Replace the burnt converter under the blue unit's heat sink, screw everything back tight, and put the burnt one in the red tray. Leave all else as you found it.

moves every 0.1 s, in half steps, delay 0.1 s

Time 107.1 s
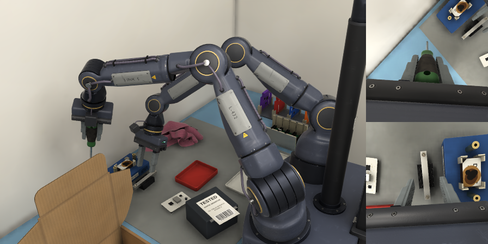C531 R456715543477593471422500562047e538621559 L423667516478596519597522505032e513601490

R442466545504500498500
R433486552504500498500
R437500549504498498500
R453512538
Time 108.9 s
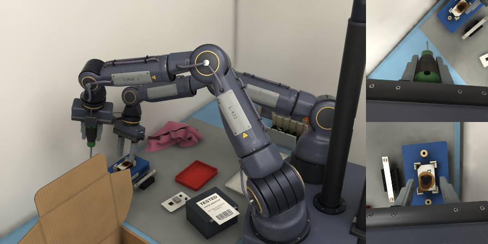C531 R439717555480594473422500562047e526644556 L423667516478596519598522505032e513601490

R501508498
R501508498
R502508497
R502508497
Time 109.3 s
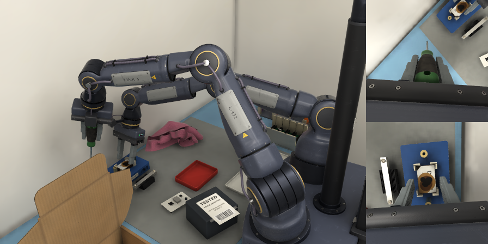C531 R438719555479594473422500562047e526646556 L423667516478596519598522505032e513601490

R500508496
R499508497
R502508497
R502508497
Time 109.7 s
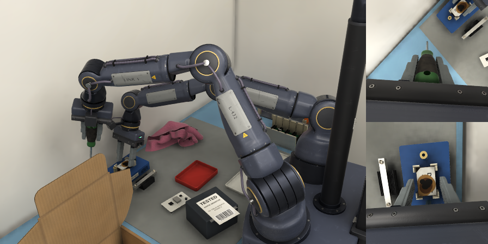C531 R438721554480594473422500562047e525648555 L423667516478596519598522505032e513601490

R502506497
R502506497
R501504498
hold
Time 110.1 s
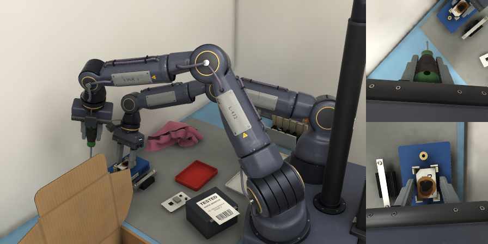C531 R437723554479594473422500562047e525649555 L423667516478596519598522505032e513601490

hold
hold
R505498499502500501460
R505498499502500501460
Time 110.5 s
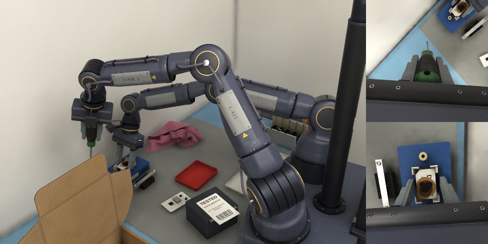C531 R437723554479594474422500562047e525649555 L423667516478596519598522505032e513601490

R503498499500500500460
R503498499500500500460
R503498499500500500490
R503498499500500500490
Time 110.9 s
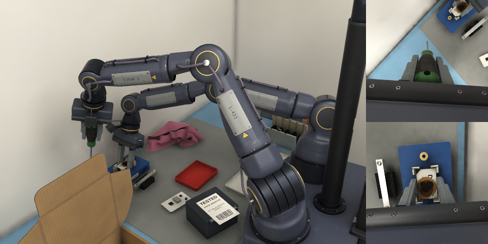C531 R437723553479594474422500562036e525649555 L423667516478596519598522505032e513601490

R503498499500500500490
hold
hold
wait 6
R503474499
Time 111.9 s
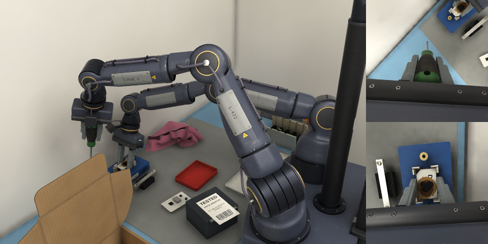C531 R437723553480594474422500562036e525649555 L423667516478596519598522505032e513601490

R507452500
R525438496
R549442491
R572460486
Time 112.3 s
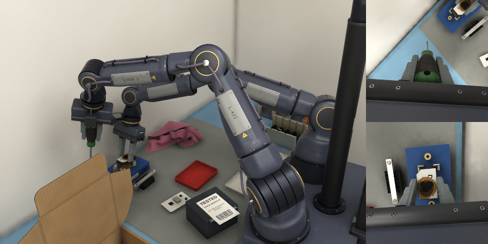C531 R442712553479594474422500562036e529635556 L423667516478596519598522505032e513601490

R591484483500500500500
R604498479500502500500
R612500477
R614500478
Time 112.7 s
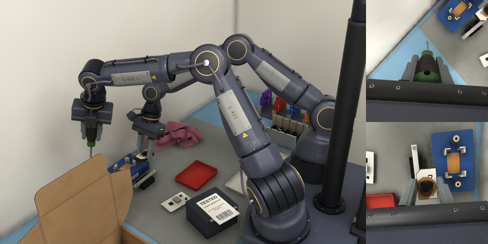C531 R462710549478594475422499563036e543614560 L423667516478596519598522505032e513601490

R614500478
R617500477
R617498477
R615498476498502499500
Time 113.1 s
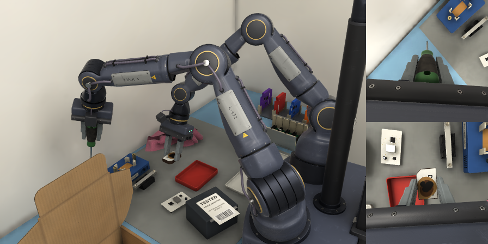C531 R486710544478594475422499563036e557601561 L423667516478596519598522505032e513601490

R615500476
R615500476e563466506
R612500477e563470506
R615500476e564472502
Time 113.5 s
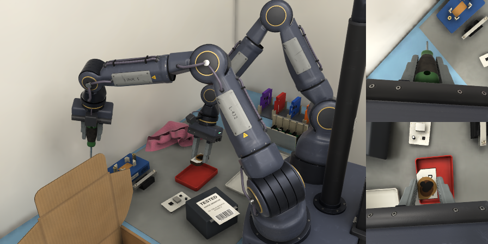C531 R510710540478594474423499564036e571593562 L423667516478596519598522505032e513601490

R615498476501502498500e564472497
R614500478e564476497
R614504478e564482497
R596522481e529496505
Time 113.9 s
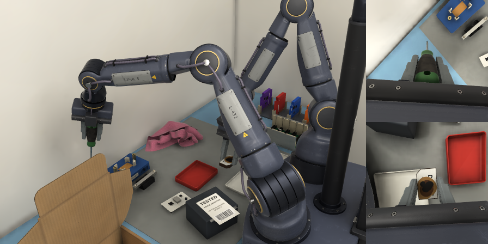C531 R535711535478594475424499565036e585588561 L423667516478596519598522505032e513601490

R573548484
R543568490
R519578495
R505566499
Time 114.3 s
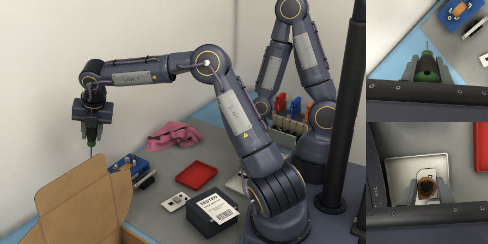C531 R545724533478594475424500564036e574595568 L423667516478596519597522505032e513601490

R503544499
R503522499
hold
hold
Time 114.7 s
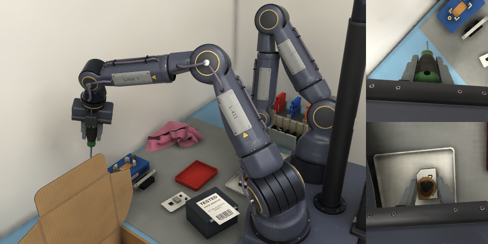C531 R545730533478594475424500565036e566601572 L423667516478596519597522505032e513601490

R501500498
R501500498500500500514
hold
hold
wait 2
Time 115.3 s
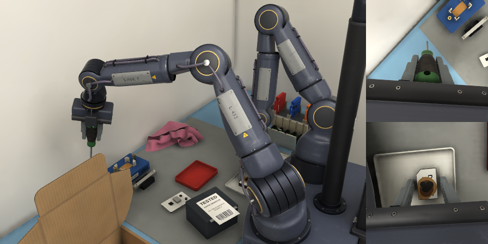C531 R545731533478594475424500565050e566601572 L423667516478596519598522505032e513601490

R503486502
R509468508
R521456524
R533454542
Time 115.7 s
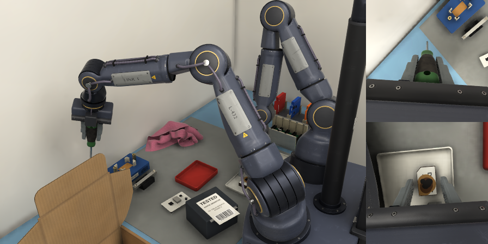C531 R547725535478594475424500565050e575596571 L423667516478596519598522505032e513601490

R544468560
R553486572
R547506564
R526522538
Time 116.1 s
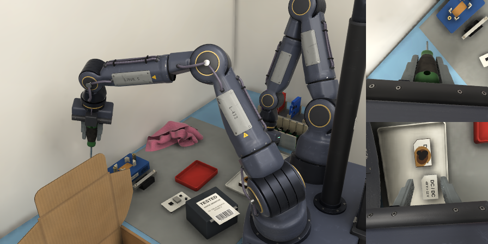C531 R556721549478594475424500565050e596594576 L423667516478596519597522505032e513601490

R512522516
R503512502
hold
R502498497
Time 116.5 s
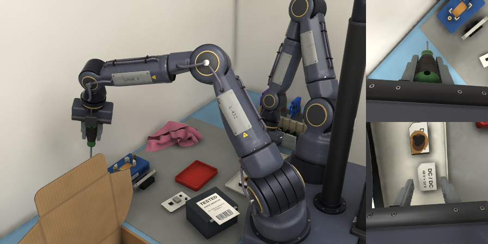C531 R558725551478594475424500565050e595596579 L423667516478596519598522505032e513601490

hold
R501500498
R499506497
R498508496
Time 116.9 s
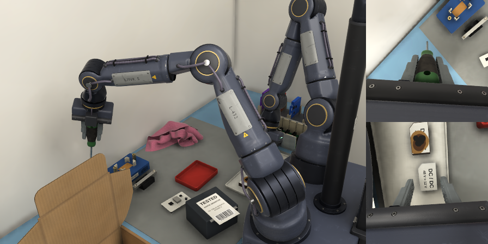C531 R558725551478594475424500565050e594596580 L423667516478596519597522505032e513601490

R496508495
R498508496
R498508496
R498508496
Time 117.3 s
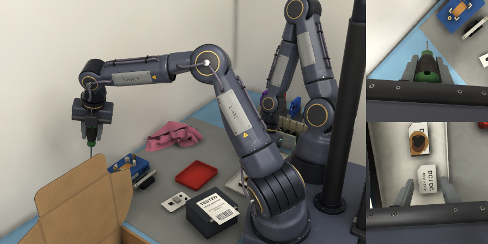C531 R557727551478594475424500565050e591598581 L423667516478596519597522505032e513601490

R499508497
R500508496
R500508496
R499508495
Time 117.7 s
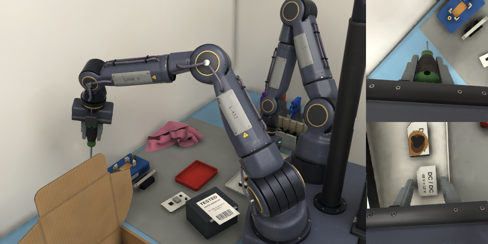C531 R556729550478594475424500565050e588600583 L423667516478596519597522505032e513601490

R499508495
R499506497
hold
hold
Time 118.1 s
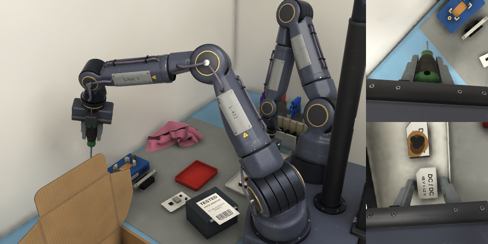C531 R556730550478594475424500565050e586601584 L423667516478596519597522505032e513601490

R501498498500500500460
R501498498500500500460
R501498498500500500460
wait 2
R501500498500500500463
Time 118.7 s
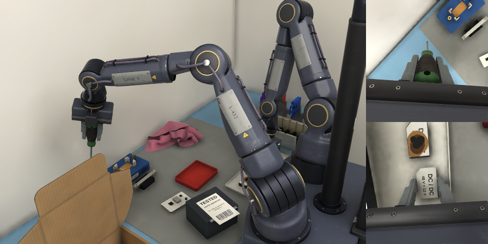C531 R556730550478594475424500565036e587601584 L423667516478596519597522505032e513601490

hold
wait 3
R501476498
R501452498
R501428498
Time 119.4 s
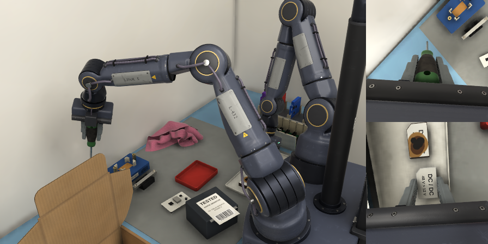C531 R556726550478594475424500565036e591597579 L423667516478596519598522505032e513601490

R494416499
R468428500e555466448
R435450502
R408476503
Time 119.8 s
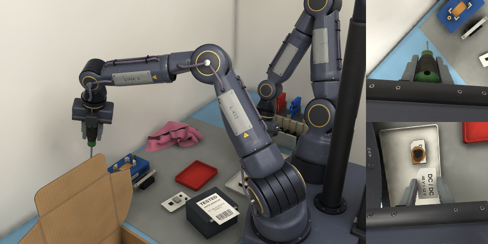C531 R549711550479594475424500565036e602589569 L424667516478596519597522505032e513601490

R390492504
R388500503499498502500
R388498503
R388498503
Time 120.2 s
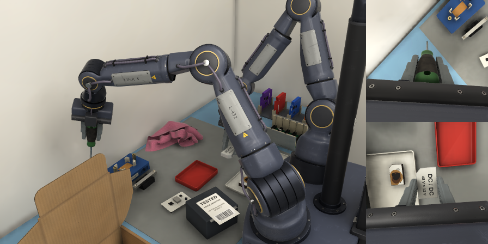C531 R525710551479594474423501564036e585593571 L423667516478596519597522505032e513601490

R385498503
R388498503502500501500
R387498504
R387498504e426542501
